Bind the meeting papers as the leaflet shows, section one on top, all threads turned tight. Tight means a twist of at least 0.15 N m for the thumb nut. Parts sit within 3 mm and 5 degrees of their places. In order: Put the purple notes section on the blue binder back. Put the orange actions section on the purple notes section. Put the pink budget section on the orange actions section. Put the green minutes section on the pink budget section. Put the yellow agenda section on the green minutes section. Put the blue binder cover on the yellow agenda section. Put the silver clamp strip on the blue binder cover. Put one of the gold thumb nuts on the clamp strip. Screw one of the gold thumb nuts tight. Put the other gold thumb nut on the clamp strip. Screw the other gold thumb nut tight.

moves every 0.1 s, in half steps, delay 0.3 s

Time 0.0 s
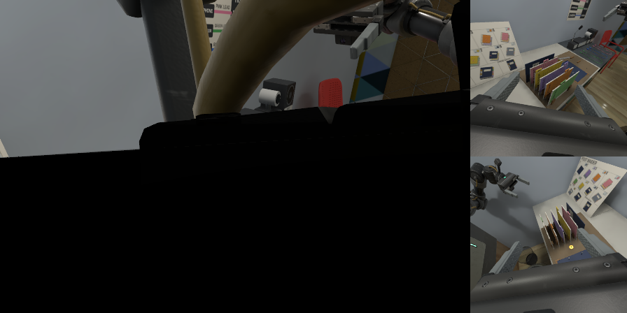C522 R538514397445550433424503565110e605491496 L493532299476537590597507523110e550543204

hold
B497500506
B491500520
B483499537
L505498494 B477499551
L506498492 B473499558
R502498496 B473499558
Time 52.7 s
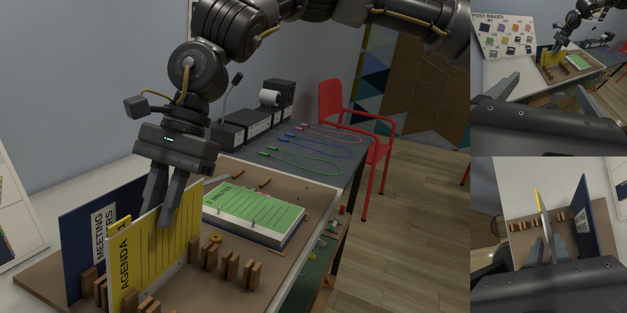C522 R480574354479590461412500548022e538489422 L525532262453537581588507548110e605543186

hold
hold
hold
hold
hold
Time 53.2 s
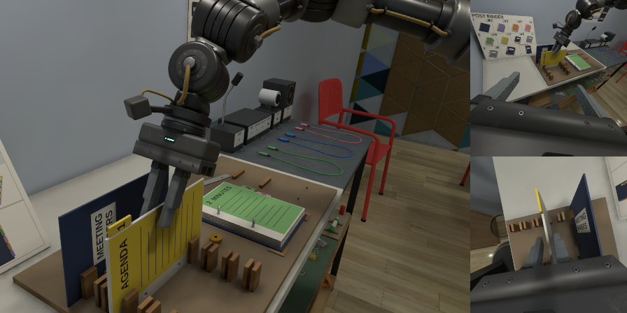C522 R480574354479590461413500548015e538489422 L525532262453537581588507548110e605543186

hold
R503482504
R505458509
R514436527
R528428549
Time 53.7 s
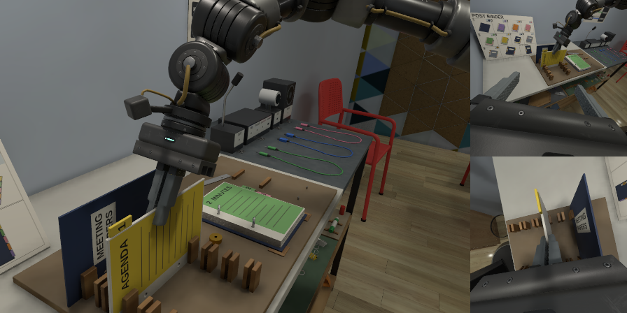C522 R480574354478590461413500548004e538489422 L525532262453537581588507548110e605543186

R541442573
R550464590e547464588
R555482599e553474594
R555488599e556482591
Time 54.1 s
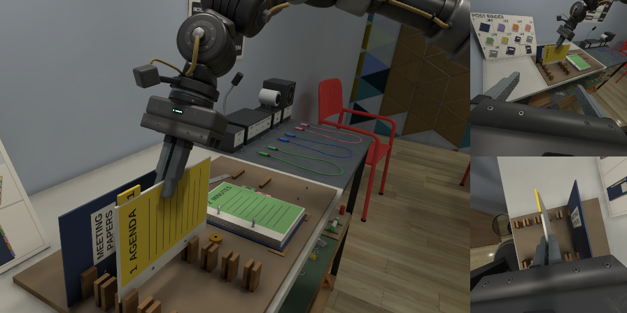C522 R483563359478590461413500548004e541481428 L525533262453536581588506548110e605543186

R557488600498502499500e563490592
R558488598496502498500e567496592
R556492593491508496500e573506592
R553494589483516494500
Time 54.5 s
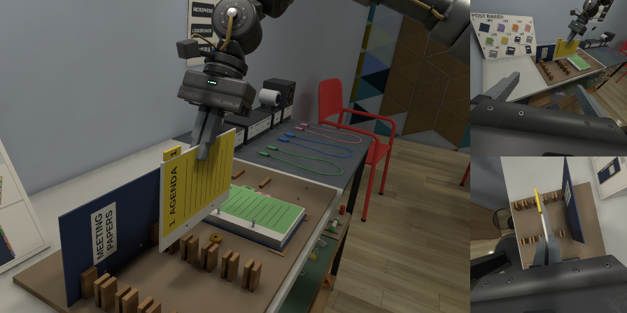C522 R494557378478589461413500549004e552475447 L525532262454537581588506548110e605543186

R547498578477522493500
R541498564473522492500
R535500552473524492500
R530500545473524492500
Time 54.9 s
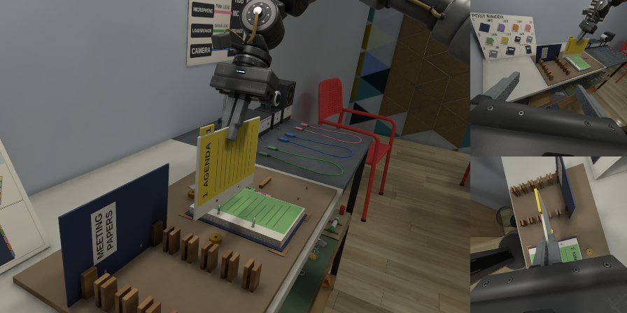C522 R505555398477587457416505554004e567476467 L525532262454537581588506548110e605544186

R526502539473524492500
R524504538473524492500
R520506532472524493500
R518510526472526493500
